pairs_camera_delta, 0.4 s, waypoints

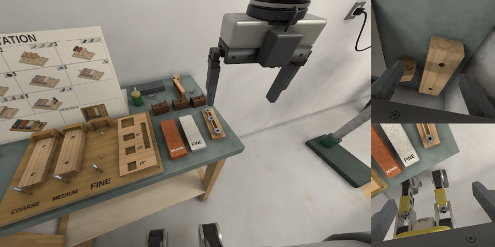R 106 -51 255, 0 66 75, 100 -6 6, 110. L -725 22 418, -16 26 95, -94 26 -23, 80. Base. Head -5 48. Camera 382, 0 -67 -75

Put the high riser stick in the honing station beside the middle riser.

R: position x=+0 y=+0 z=+0 | L: position x=-2 y=+2 z=+16 rotation rx=+0.5 ry=+0.3 rz=+0.4 | base forward=+0 left=+0 turn_left=+0.0
